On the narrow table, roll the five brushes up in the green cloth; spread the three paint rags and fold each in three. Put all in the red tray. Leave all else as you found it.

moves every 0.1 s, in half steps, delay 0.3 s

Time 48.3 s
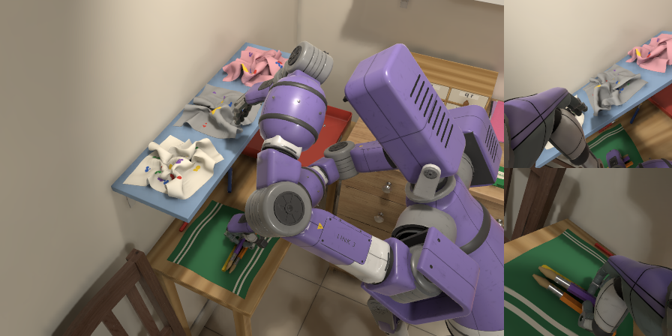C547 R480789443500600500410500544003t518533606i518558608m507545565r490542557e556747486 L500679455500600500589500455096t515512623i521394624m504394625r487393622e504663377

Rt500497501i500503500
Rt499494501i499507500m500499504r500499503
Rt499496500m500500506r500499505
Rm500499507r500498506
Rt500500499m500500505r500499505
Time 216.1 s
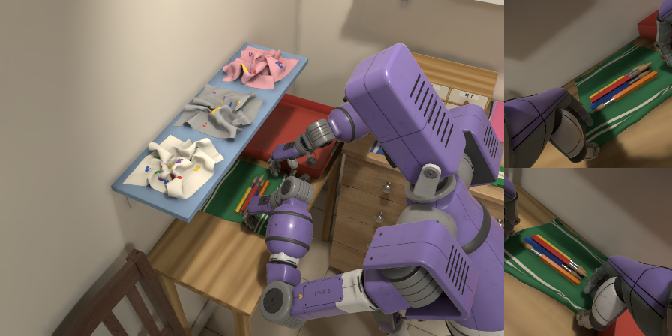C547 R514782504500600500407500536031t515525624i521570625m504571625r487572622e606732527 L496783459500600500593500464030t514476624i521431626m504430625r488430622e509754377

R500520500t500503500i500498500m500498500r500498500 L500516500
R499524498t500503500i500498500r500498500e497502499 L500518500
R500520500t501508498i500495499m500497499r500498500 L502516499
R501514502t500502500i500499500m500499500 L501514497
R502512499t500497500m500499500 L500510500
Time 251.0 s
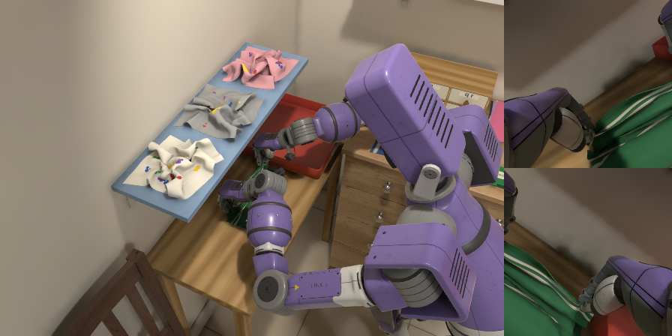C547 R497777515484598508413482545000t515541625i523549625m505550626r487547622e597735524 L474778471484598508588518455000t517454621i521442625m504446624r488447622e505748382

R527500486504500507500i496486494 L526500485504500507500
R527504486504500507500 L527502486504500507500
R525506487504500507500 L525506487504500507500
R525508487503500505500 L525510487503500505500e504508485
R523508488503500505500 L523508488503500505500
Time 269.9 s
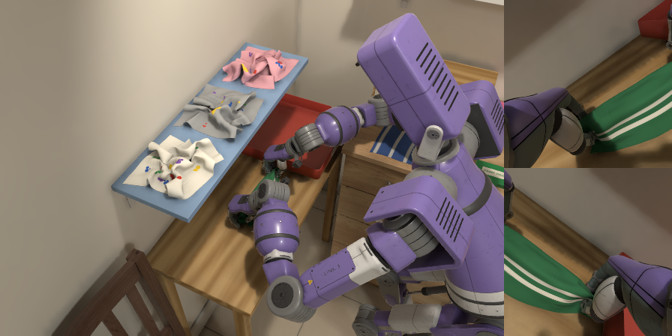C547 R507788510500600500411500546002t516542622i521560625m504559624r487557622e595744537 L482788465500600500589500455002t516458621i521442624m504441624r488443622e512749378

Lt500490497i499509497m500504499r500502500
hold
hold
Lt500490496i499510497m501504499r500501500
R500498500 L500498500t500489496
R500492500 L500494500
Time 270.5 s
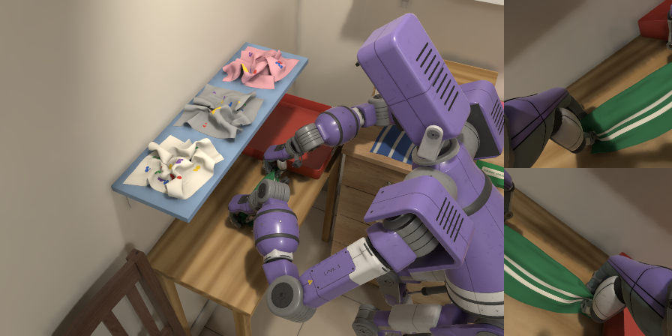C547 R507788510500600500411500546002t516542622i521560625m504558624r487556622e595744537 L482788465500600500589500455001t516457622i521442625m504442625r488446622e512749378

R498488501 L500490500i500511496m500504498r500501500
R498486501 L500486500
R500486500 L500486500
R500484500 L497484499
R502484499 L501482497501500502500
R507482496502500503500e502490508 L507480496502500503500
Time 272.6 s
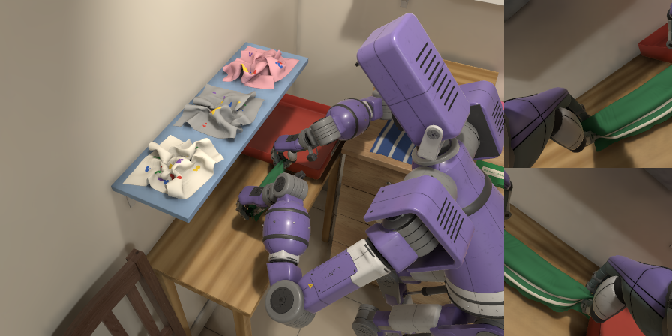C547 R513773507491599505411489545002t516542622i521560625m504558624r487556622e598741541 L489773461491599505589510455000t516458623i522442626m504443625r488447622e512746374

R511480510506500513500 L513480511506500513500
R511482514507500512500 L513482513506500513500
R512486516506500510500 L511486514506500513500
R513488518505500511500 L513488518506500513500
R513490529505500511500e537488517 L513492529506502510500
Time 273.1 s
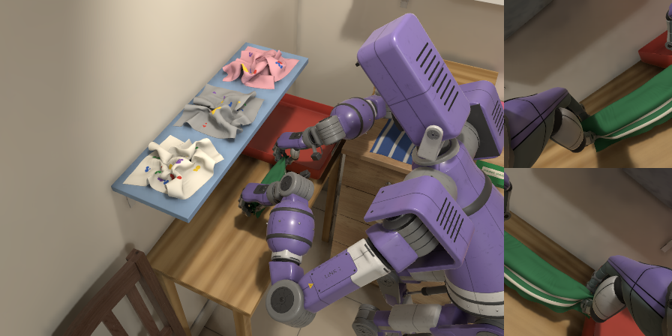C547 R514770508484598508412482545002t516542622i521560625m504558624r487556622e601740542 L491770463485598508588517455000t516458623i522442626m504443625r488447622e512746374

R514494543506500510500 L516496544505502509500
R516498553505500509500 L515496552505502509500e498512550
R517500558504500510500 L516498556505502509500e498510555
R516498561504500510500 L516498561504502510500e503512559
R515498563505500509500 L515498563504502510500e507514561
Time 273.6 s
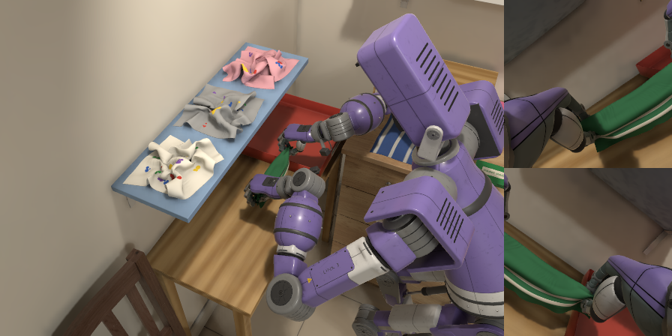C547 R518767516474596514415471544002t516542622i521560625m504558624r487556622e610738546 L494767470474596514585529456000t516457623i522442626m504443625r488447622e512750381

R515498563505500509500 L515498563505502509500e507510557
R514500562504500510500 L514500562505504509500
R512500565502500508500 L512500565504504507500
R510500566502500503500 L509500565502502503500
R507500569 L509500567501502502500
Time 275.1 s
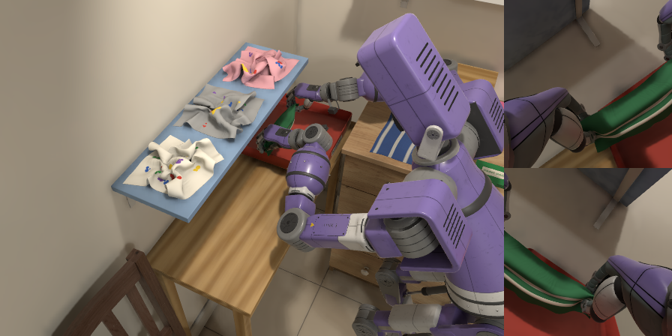C547 R525767568462590519419457541001t516543622i521560625m504558624r487556622e638725552 L501768523463590522577543453000t516457623i522442626m504443625r488447622e521750429

R475506543 L475508543500504500500e499468529
R476508541 L476508541500504500500e496464528
R476508541 L475508539500504500500e499464529
R475510536 L474508535500504500500e501464528
R475508532 L478508532e504466526
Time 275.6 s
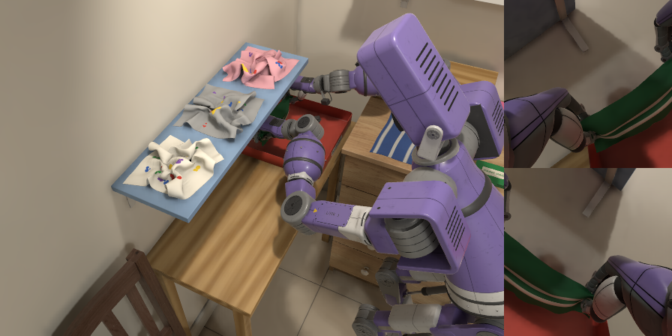C547 R520769583461590520420456541001t516543622i521560625m504558624r487556622e632724553 L496769537463590524575544450000t516457623i522442626m504443625r488447622e523745438

R477512524 L478512525e505472520
R480514517 L480514517e503478517
R483516515 L482516513e506482513
R484516512 L484516512e511488514
R484518512 L483516510
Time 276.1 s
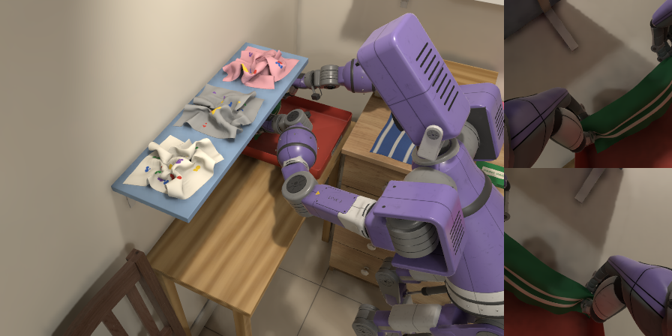C547 R513772593461590520420456541001t516543622i521560625m504558624r487556622e622725553 L490772547464590525574544448000t516457623i522442626m504443625r488447622e524735446

R485518509 L485516509
R491510505 L491510505
L498502501
R500500500
hold
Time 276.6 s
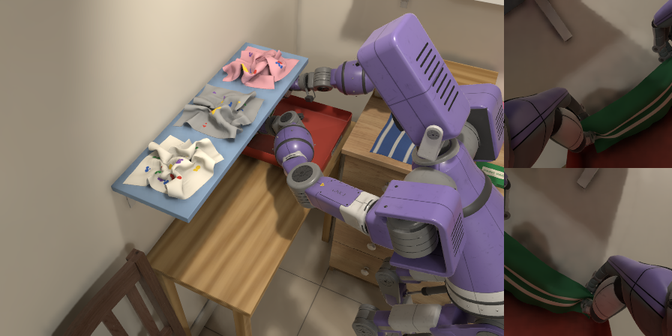C547 R509777596461590520420456541001t516543622i521560625m504558624r487556622e615726552 L485777550464590525574543449000t516457623i522442626m504443625r488447622e527733451

hold
L500500500
R500500500 L500502500
R498506501 L498508504501502502500
R496514505501500502500 L496514505
R494518506 L496516505501500502500
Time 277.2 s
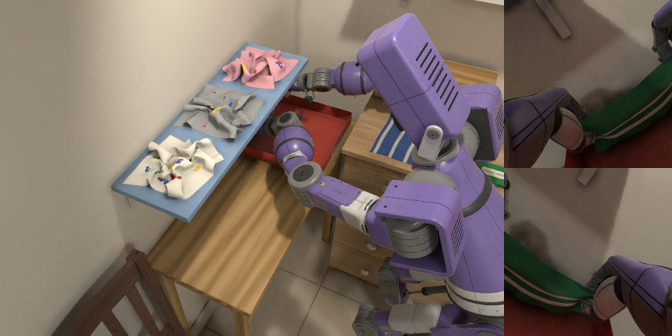C547 R509777597461590520420456541001t516543622i521560625m504558624r487556622e614726552 L485777550464590525574544449000t516457623i522442626m504443625r488447622e528733451

R498516504501500502500 L498516504
R503516501501500502500 L503516501503500501500
R505514497502500503500 L505514497504500502500
R507512496 L507512496502500503500
R510510496501500502500 L509510495
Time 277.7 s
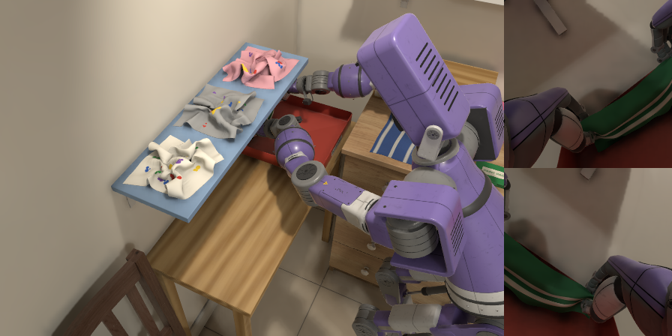C547 R508781597460589521420455541001t516543622i521560625m504558624r487556622e612728551 L484781551463589525573545448000t516457623i522442626m504443625r488447622e530734453

R510508496 L509510495
R509508495 L509508495
R509504495 L510504496
R511504495 L511504495
R510504496 L511504495
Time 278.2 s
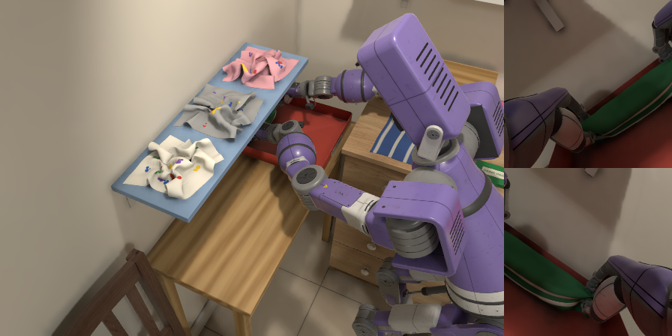C547 R510784597459588522421453540001t516543622i521560625m504558624r487556622e615732550 L485784551462588527572547449000t516457623i522442626m504443625r488448622e530736451

R509504495 L509504495
R505502497
hold
hold
hold
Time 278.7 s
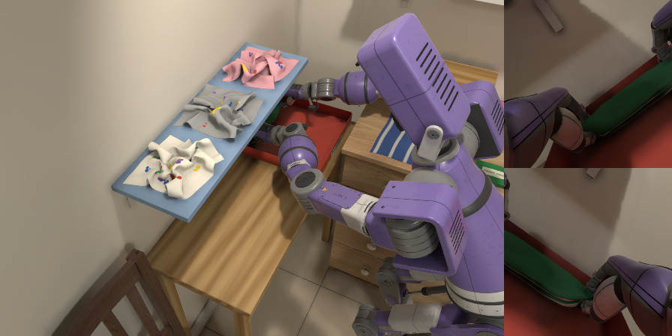C547 R512785595458588522421453540001t516543622i521560625m504558624r487556622e618734550 L488785549462588527572547449000t516457623i522442626m504443625r488447622e529738449

hold
hold
hold
R500502500499500498500 L502502499499500498500
R502504499498500497500 L502504499498500497500
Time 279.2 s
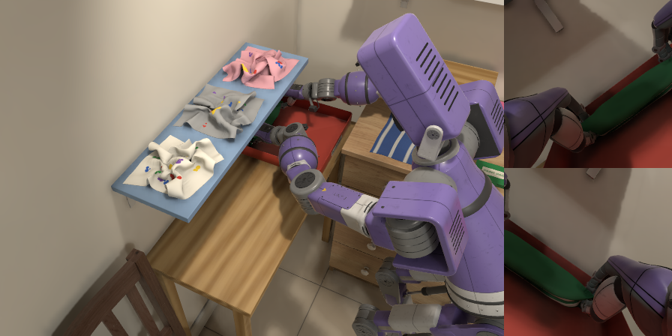C547 R512785595459588522421453540001t516543622i521560625m504558624r487556622e618734550 L488785549462588527572547449000t516457623i522442626m504443625r488448622e529738449

R500502500497500495500 L500504500497500495500t500493497i499509497m500503499r500499500
R498500501497500495500t501508497 L500500500497500495500t499502500i499503499m500499500r500495500
R500500500496500493500t501504499i500494498m500499500r500501500 L498498501497500495500t499510502i499497500m500496501r500491500
R500498500496500493500t500495502i500499500m500503501r500505500 L498498501496500493500t499509502i499498500m500497501r500493500
R498498501496500493500t499487502i500505500m500507501r500509500 L498498501494500494500t499513501i500492499m500493500r500491500
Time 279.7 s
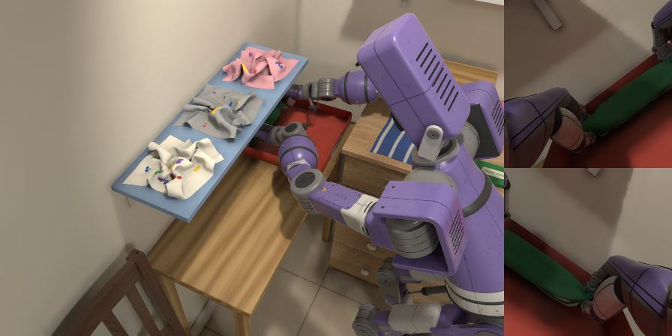C547 R513786595460590520420456541001t516543622i521560625m504558624r487556622e618732550 L489786549464590526573544449000t516457623i522442626m504443625r488447622e529738450

R500498500496500493500t499489502i500503501m500504501r500506500 L498498501494500494500t499504500i500498500m500498500r500498500
R500498500498500492500t500487502i500508501m500507501r500508500 L500498500496500493500t500508500i500494500m500494500r500494500
R498498501499500494500t500495500i500503500m500502500r500503500 L500500500497500495500t500505500i500498500m500497500r500498500
R497498499497500495500t500493500i500507500m500507500r500507500 L500498500497500495500t500510500i500492500m500492500r500492500
R500498500496500493500t500499500i500501500m500501500r500501500 L501498502496500493500t500505500i500498500m500498500r500498500
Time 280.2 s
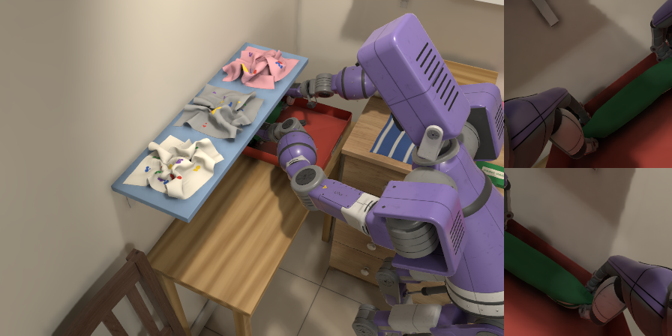C547 R513786595466593517418462542016t515532624i521563625m504563625r487563622e615728551 L488785549469593522576538447018t515469624i521437625m504437625r488436622e530736451

R498498501496500493500t500495500i500505500m500506500r500505500 L498500501496500493500t500510500i500494500m500494500r500494500e500484507
R497498499497500495500t500498500i500502500m500502500r500502500 L498500501497500495500t500507500i500497500m500497500r500497500e499484506
R498498501499500494500t500493500i500507500m500507500r500507500 L497498499497500495500t500513500i500492500m500492500r500492500
R501496502499500494500t500498500i500502500m500502500r500502500 L500496500497500495500t500508500i500497500m500497500r500497500
R500484500498500497500t500494500i500506500m500506500r500506500 L500486500496500498500t500511500i500494500m500494500r500494500
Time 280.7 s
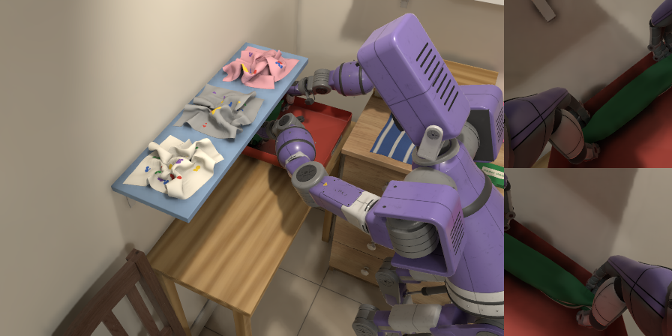C547 R513785595472595514416469544030t515524624i521569625m504569625r487570622e613725552 L489785549475595518578531445032t515477624i521430625m504430625r487430622e530734453

R501474497t500498500i500502500m500502500r500502500 L502474499t500505500i500497500m500497500r500497500
R502468496t500494500i500506500m500505500r500506500 L502466496t500500501i500496500m500496500r500496500e479482489
R504464495i500504500 L503464493t500496501e474476488
R508466490502500503500m500503500 L508466490502500503500e471484480
R518472487504500507500 L515472486506500506500e471494476
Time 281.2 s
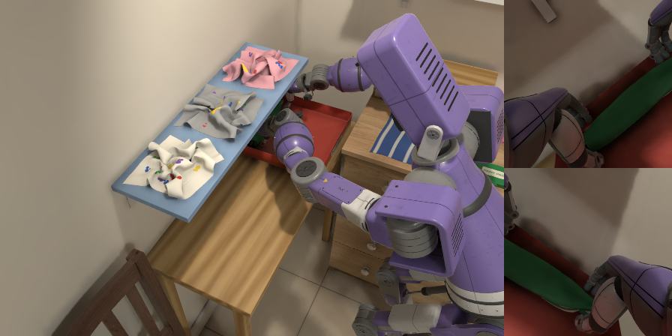C547 R513782595476596513415473544044t515517624i521576625m504577625r487577622e612722552 L489782549477596516579527445055t515491624i521422625m504421625r487421622e529731453

R522472482504500510500 L520474483506500506500
R523474481502500508500 L523474481504500507500
R525476480504500507500 L527476479505500509500
R527478479504500507500 L525478480504500507500
R518486487 L516488488502500503500
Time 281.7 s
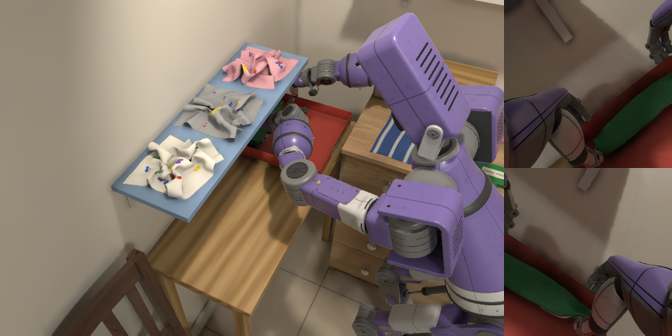C547 R516773592471595515416468543052t515513624i521580625m504580625r487581622e620720554 L492773546474595519578532446053t515487625i521420625m504419625r487419622e521727447

R505496497499498503500
R498502501
R500502500500500500500 L500500500
hold
hold
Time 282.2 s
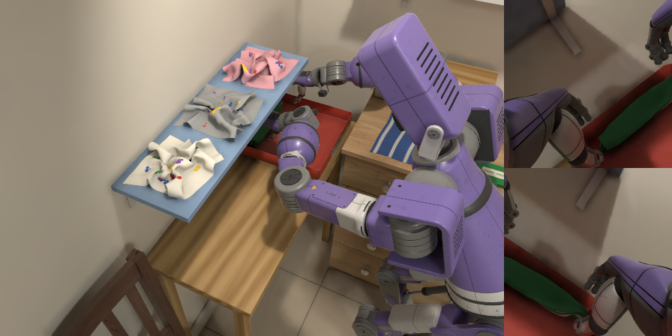C547 R521768588467593517418463543052t515513624i521580625m504580625r487581622e629719554 L497768542469593522576538447053t515487625i521420625m504419625r487419622e518728443

R526496477500498500500t500501500i500499500m500499500r500499500 L524496478500502500500t500499500
R549490454500494500500r500498500 L551490457t500498500i500501500m500502500r500501500e476504468
R559484443500492500500e568476496 L563486445500504500500t500495499i500503500e475502466
R557484444500492500500 L562484448t500498500i500502500r500502500e481504469
R554484446499492498500t501505500i500497500m500498500 L557484451500504500500t500495500i500503500m500502500e484502474
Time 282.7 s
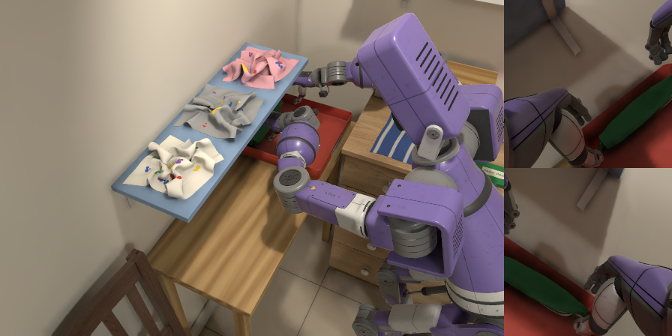C547 R522768586466593517417462542052t515514624i521580625m504580625r487581622e631719554 L499768540470593522576537446052t515487625i521420625m504419625r487419622e517728442

R550484448499492498500t500502500i500498500r500499500 L553484453497504499500t499500500i500501500m500501500e487500480
R549480449500492500500t500505500i500497500 L551480453497504499500t500501500e490498483
R545480451498492501500t500501500i500499500r500498500 L548478456t500501500m500501500r500501500e492498486
R542480451497492499500t500499500m500499500 L547478457500504500500e493498488
R537476454499492498500t500499500 L541476460t500499500i500501500r500502500e492496491
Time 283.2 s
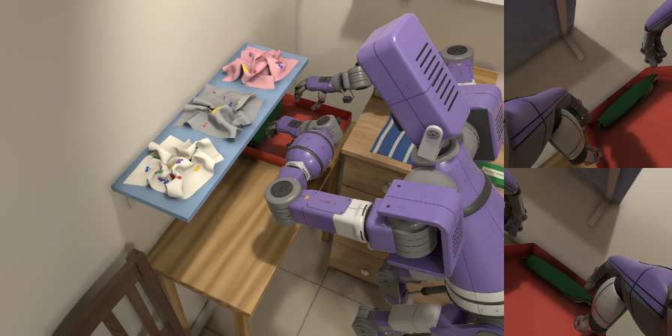C547 R538764571466593515414462536046t515517624i521578626m504578625r487579622e649713552 L515764526470593523574538444045t515482625i521423625m504422625r487421622e511729434

R527464460499490498500m500499500 L530466465499504498500m500501500e491486494
R517454466499490498500i500499500r500499500 L520454471
R513446468499488498500t500501500m500499500 L518442475496504498500t500499500m500501500
R511440468498488497500r500498500 L516440476r500501499
R511436468498488497500t500505500i500497500m500498500 L514436477497504499500t500495500i500503500m500502500
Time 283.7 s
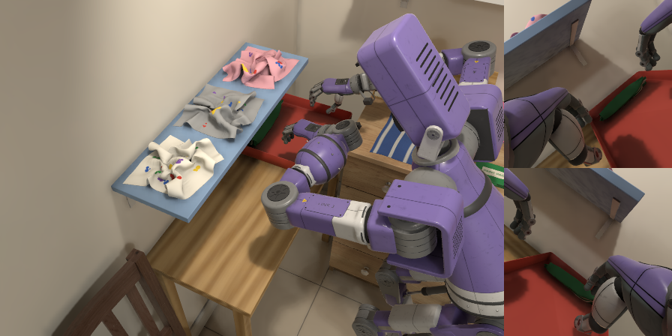C547 R548756558465593512412463529044t515517624i521577626m504577625r487577622e661707547 L526757515471593524572538441044t515483625i521424625m504423625r487423622e509728431

R510434470501488497500t500501500i500499500m500499500 L512434478499504498500t500498500i500502500r500501500e488448500
R507432472501488497500t500504499i500497499m500498499 L511432479498504497500t500495499i500503500m500502500e488422500
R503432477499490498500t500499500i500499500m500499500r500499500 L508432483t500501500i500501500m500501500r500501500e488412496
R497428488498492497500t500499500 L499428491495502496500t500501500i500499500r500501500e492406491
R492420495498494492500i500501500m500501500 L493420497494500494500i500499500r500501500e497400488
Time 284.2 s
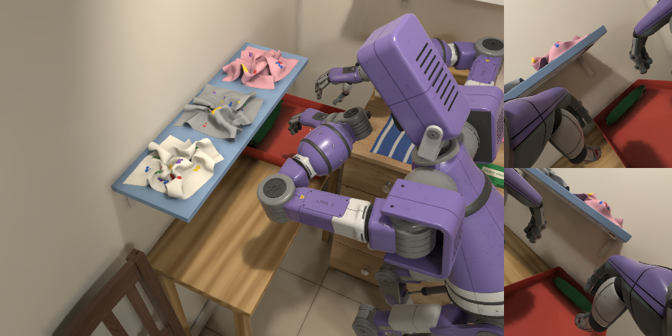C547 R552740549466594508408465519039t515520624i521574626m504575625r487575622e665704545 L530740508473593524570536438039t515480625i521426625m504425625r488424621e506719430

R487414498498496489500t500500501m500499500e475504513 L489414502493500493500r500501500e504394483
R486410499498496489500t500499500i501500500m500499500r500499500e440496528 L489410505493500493500t500499500r500501500e512390478
R485412502499496491500t500505499i500497500 L488412503494500494500i500501500m500501500e514414480
R485420502499496491500t500502500i500499500m500499500r500499500 L486418504494500494500m500501500r500501500e513448490
R482426502499496491500t500505500i500499500 L485424507495500491500t500495500i500503500m500501500e516446488
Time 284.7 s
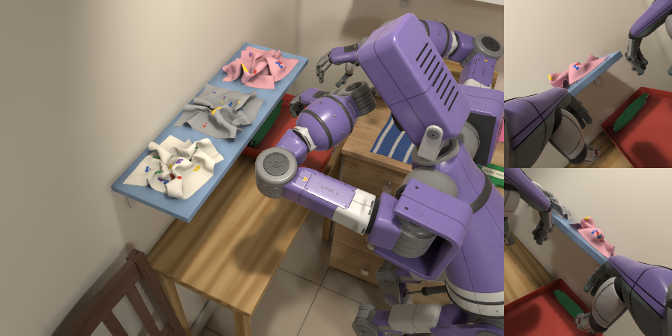C547 R551719546470595504406470513039t515520624i521574625m504574625r487575622e659703548 L530719506478595520571530436039t515480624i521426625m504426625r488426622e505692428

R479438501498496489500t500499500 L484438508495500491500t500499500i500501500e517450490
R466460507500496488500 L469458514493500493500t500501500e510476496
R449480513500496488500 L455476523492500491500e504498507
R435494516499496487500 L442488528492500491500e503506512
R429494518501496486500 L435490533492500491500e506504517
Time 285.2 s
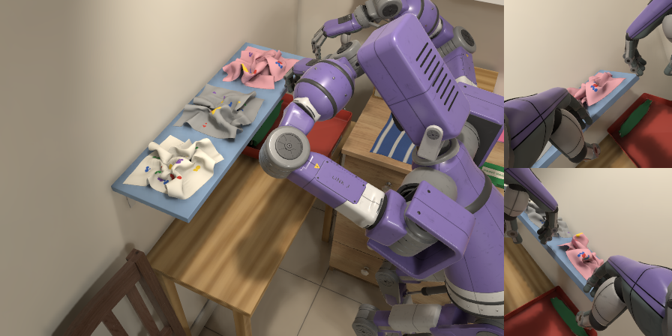C547 R547697546479598501403479509034t515524624i521572625m504573625r487573622e640699554 L526697507485598514573521435034t515477624i521428625m504428625r488427622e509674424

R424494521502496487500 L432492535492500491500e510502524
R428494521500496488500 L435492533492500491500
R453496512 L459496521
hold
hold
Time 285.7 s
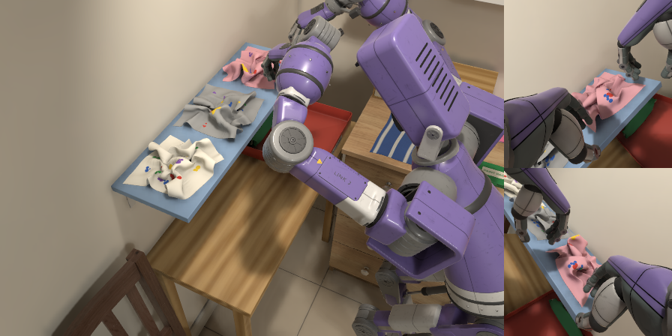C547 R530694550492600500400492505036t515521624i521572625m504573625r487573622e616693554 L511693515494600506574508433036t515479624i521428625m504428625r488427622e511674428

hold
R496512500501500497500r500499500 L495512510499494498500t500499500r500501500
R493524500500500496500 L490526518495486496500i500501500
R493526500500500496500t501505500i500498500m500499500 L493530519495484496500m500501500r500501500
R494522499500500496500t500501500i500499500 L495526515498484497500
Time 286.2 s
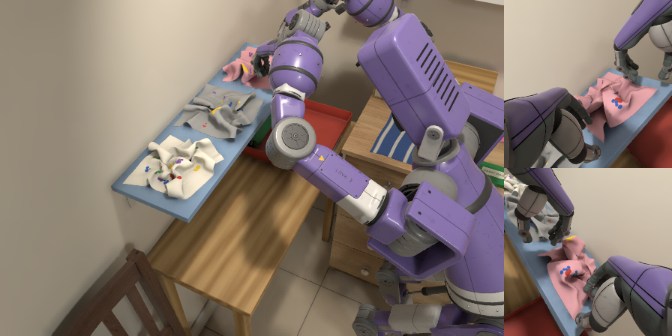C547 R524693552495600500400495504036t515521624i521572625m504573625r487573622e609691552 L506692517496600504574505433036t515479624i521428625m504428625r488427622e513674430

R496520498t501506499i500497499m500498499 L495522508499490498500
R499518498501500497500t500498500i500501500m500499500 L498520501
R500516500 L500518500
R500512500500500500500 L498514501
R500510500 L498512501
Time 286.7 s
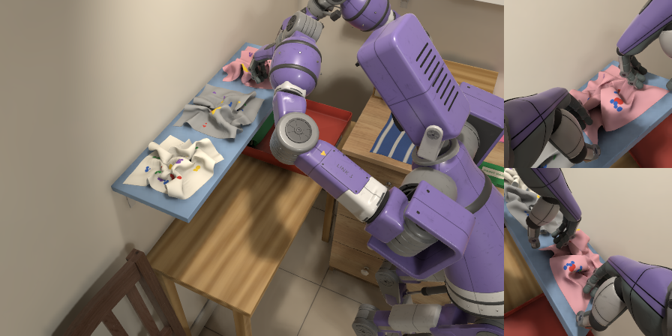C547 R523699552499600500400499504032t515524624i521570625m504572625r487572622e608693552 L505698521499600501582501442035t515478624i521429625m504428625r488428622e515676436

R500510500 L500510500
R500508500 L500508500
R500506500 L500506500
R500504500 L500508500
Rm500501500
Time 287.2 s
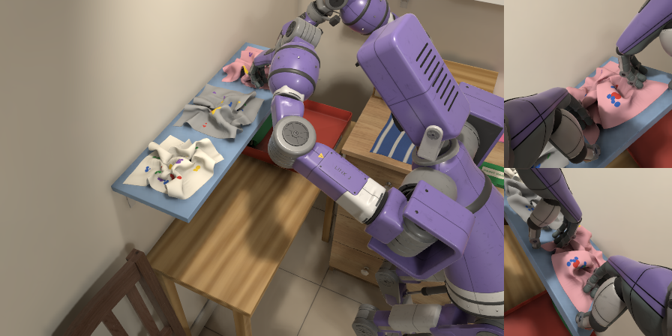C547 R523703552499600500400499504034t515522624i521571625m504571625r487572622e609695553 L504703521499600501582501442034t515478624i521429625m504429625r488428622e514679435

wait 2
R497504502r500495500 L498508501t500498500i500501500r500505500
R496504500t501505500i500497500m500499500r500494500 L497506502t500492498i500504499m500502499r500506500
R494504501t501512498i500493499m500497500 L495506503t501485497i500508498m500504499
R494504501t501514497m500496499 L495506503t501485496i500508498m500504499
R493504500t501517495i499490498m500494499r500498500 L497504502t501486496i500509498m500505499r500502500
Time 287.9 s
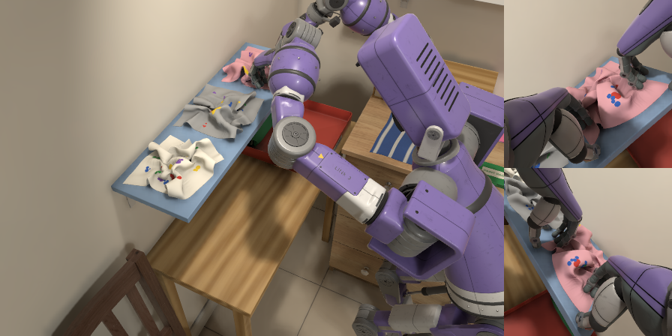C547 R523703552499600500400499504034t515522624i521571625m504571625r487570622e609695553 L504703521499600501582501442034t515478624i521429625m504429625r488431622e513679435

R496504500t501515495i499490497m500494498r500497500 L497504502t501488496i500508498m500505499r500503500
R496502500t501511497m500495499r500496500 Li500507499m500505500r500503500
R496500500t501507499i500495499m500496500r500496500 L497502502t500494499m500504500r500503500
R496500500i500495499m500497500 L497502502t500496499i500504499m500503500r500503500
R496500500t500506498i500493499m500496500r500497500 L497502502t500495499i499505499m500503500r500504500
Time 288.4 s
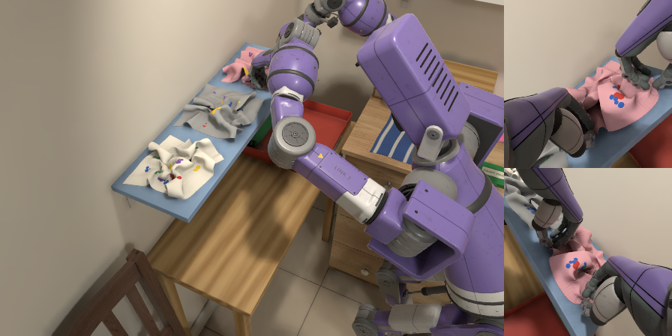C547 R521704552499600500400499504003t517543619i520559623m504563623r487564622e608695553 L503703522499600501582501442002t517456619i521442622m504436623r488436622e514679436

R494502501t500507497i500492498m500496500r500497500 L496502500t501494499i499506499m500504500r500504500
R494502501t500508497i500491498m500496500r500497500 L496502500t501494498
R494502501t500509496i500491497m500496499r500497500 L494502501t501493497i500507498m500504500r500503500
R496502500t500510496i500490497m500496499r500497500 L495502503t501492497i500507498m500503500r500503500
Rt500511496 Li500508498m500503500
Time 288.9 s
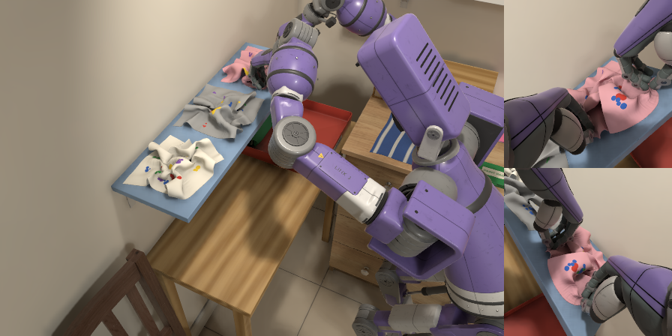C547 R520704552499600500400499504000t517544620i521559624m504559624r487559622e607695552 L502703522499600501582501442000t516454620i520445623m504442623r488441622e514679436

Rr500498500 Lt502492497r500502500
Ri499489496m500497499 Lt502491497i499509497m500503499r500502500
Rt500512495r500498500 Lt502490496m500503499r500502500
Li500509496r500502500
Ri499488496m501497499 Li500510496m501503499
Lt502490496r500501500
R498504501
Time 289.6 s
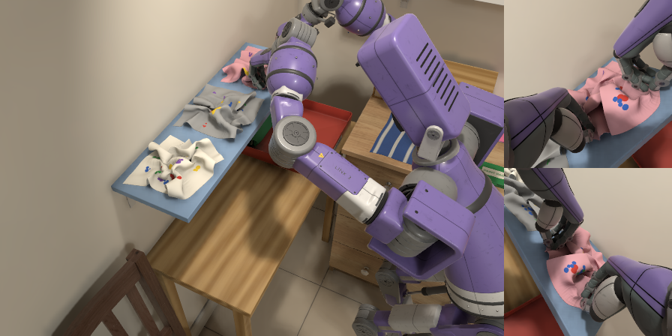C547 R519703552499600500400499504000t517544621i521559625m504556623r487555622e606695552 L502703522499600501582501442000t515453620i520445624m504445623r488446622e514679436

Rm500497499 Lm500503499
Rt500513495 Lt502489496r500501500
R500500500 L498500501
R500496500i499488496r500499500 L498498501t502489495i499511496
R498494501i499487496m500496499 L498494501m500504499
R500490500t500513494i500486495 L500490500m500503499r500501500
R503486501t500514494r500499500 L502484496i499512495
R504482500m500496498 L504480495t502489495
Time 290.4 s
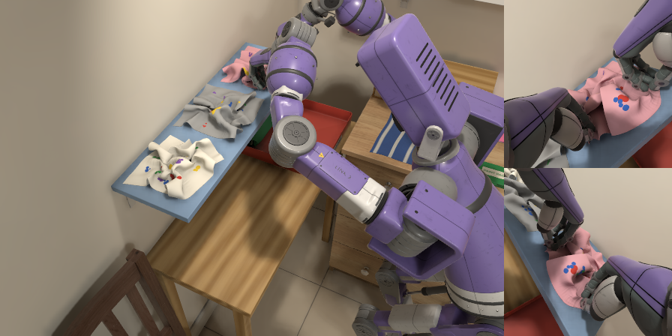C547 R519703552499600500400499504000t517545621i521559625m504555624r487554622e606695552 L502703522499600500582501442000t515452621i521445625m504447624r488448622e514679436

R508480498t500515494i499486495r500499500 L504480495e505482497
R508480498 L504480495
R504486500r500499500 L502488496
Rt500515493 L502496499m500503499
Ri498485494 Li499513495
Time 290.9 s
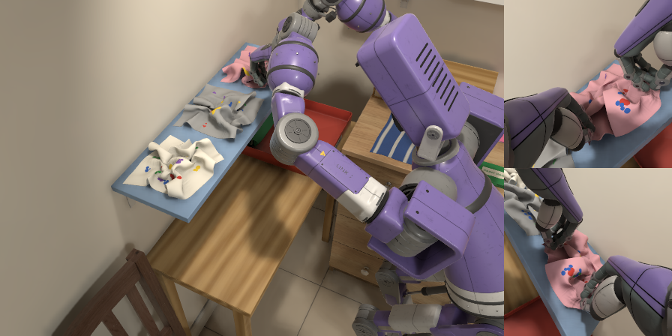C547 R520699552499600500400499504000t518544622i522558626m504554624r487552622e605693552 L502699522499600500582501442000t515451620i521445625m504448624r488449622e515676436

hold
Lt503489495
R503498501 L502498499r500501500
R511482503500502504500 L507482496502500503500
R520464506501506509500 L512464493505500509500t503488495
R526456508500508512500 L518458491506500510500
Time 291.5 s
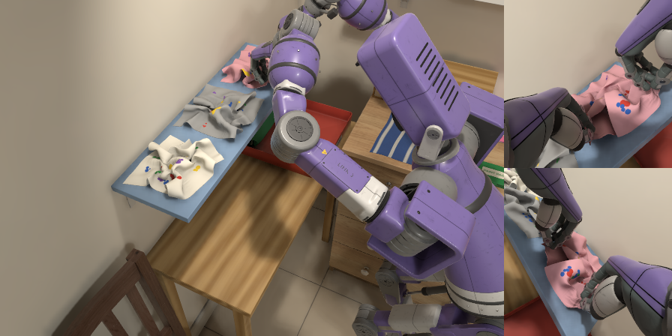C547 R521697552499600500400499504000t517545622i521558626m503553624r487551622e605692551 L503697521499600501582501442000t514452621i520445625m504448624r488449622e516675436

R526458508500508512500 L518458491507500507500
R524460509502508511500 L518460491507500507500
R526462508502508511500 L517462490506500510500
R529464501501506513500 L523464488507500512500
R532466499502506515500e538496505 L527466486507500512500
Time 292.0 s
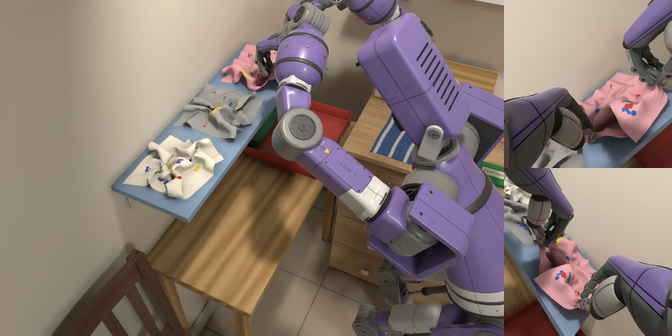C547 R525690553492600500401492508000t517545622i521558626m503553624r487551622e610690552 L506690520493600504581508443000t514452621i520445625m504448624r488450622e516671434

R534468498502506515500e543498504 L528468485509500511500
R533468496502508515500 L528470485510500513500
R532470495502508515500 L528470485508500514500e507476484
R535470495503506517500 L528472485507500512500e509474485
R536472494502506515500 L520482490504500507500
